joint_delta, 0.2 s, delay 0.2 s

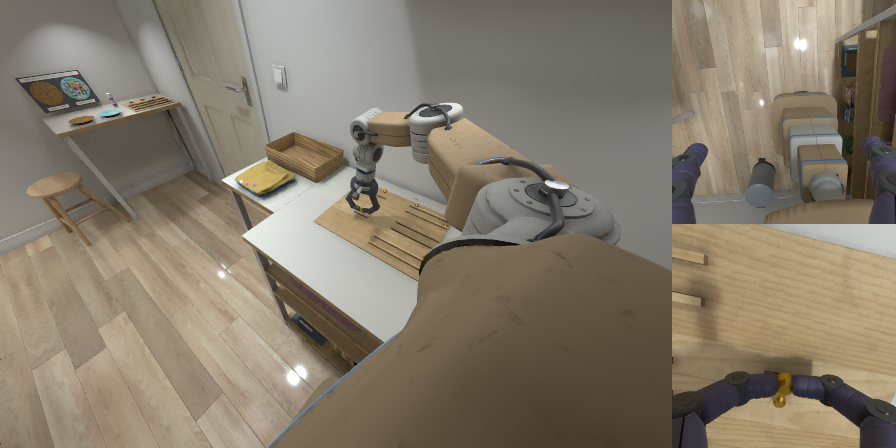R joints 85 59 -102 52 -74 8 72, 387 -582 43, 0 0 -100, 98 21 0, 7, tips 0 -12 128, 0 12 129. L joints 156 0 -136 82 -59 70 -106, 384 142 410, 0 0 -100, 0 -100 0, 126, tips 0 75 146, 0 -74 147. Torso joints 511. Base. Head -50 45. Camera 73 -65 583, 45 -54 -71, -77 -64 0

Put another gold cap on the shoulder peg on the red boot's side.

R476713547758499436539493t500511494i500482489 L499500498499501500499500 B500500500 E501500
